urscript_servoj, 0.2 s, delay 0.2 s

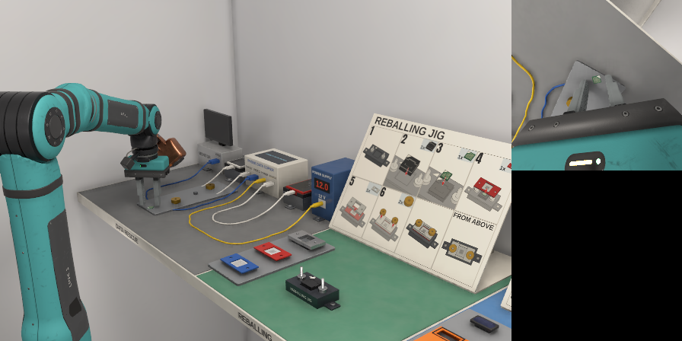R joints -20 -7 114 0 72 -1, 548 172 27, 1 0 -100, -35 94 0, 31. Camera -670 -911 632, 81 50 -31, 51 -86 -4
servoj([-0.3404, -0.1163, 1.9922, -0.0030, 1.2561, -0.0171])
rq_move(182)

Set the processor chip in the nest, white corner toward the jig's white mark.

servoj([-0.3396, -0.1125, 2.0056, -0.0030, 1.2390, -0.0177])
